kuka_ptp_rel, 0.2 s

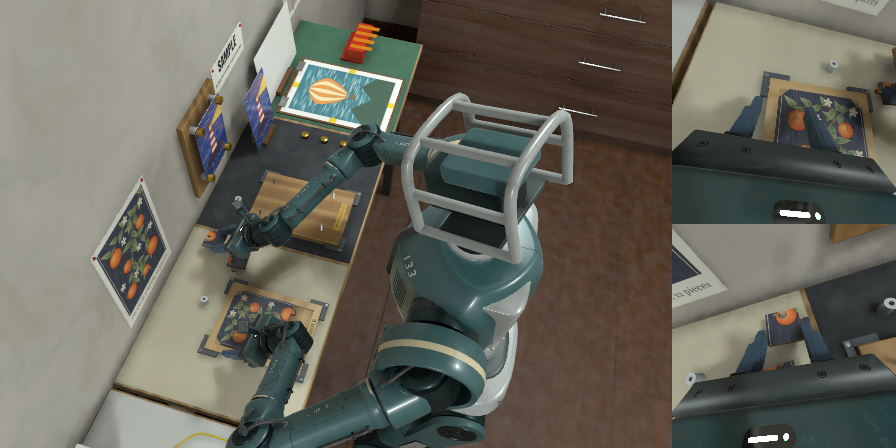R joints 59 28 -90 83 8 -58 -91, 612 -132 41, 78 -5 -62, -7 -100 -1, 48. L joints 69 36 -114 112 4 -70 -74, 476 119 43, 76 -5 -65, -7 -100 -1, 58. Torso joints 445. Base. Camera 106 626 1391, 14 -55 -83, -96 -28 2

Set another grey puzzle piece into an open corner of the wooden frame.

R: PTP_REL {A1 -1.21, A2 0.68, A3 -0.31, A4 10.04, A5 -2.04, A6 -8.81, A7 2.09}
R: GRIP(40.3)
L: PTP_REL {A1 2.20, A2 9.90, A3 -3.27, A4 5.61, A5 -5.37, A6 8.63, A7 -3.03}
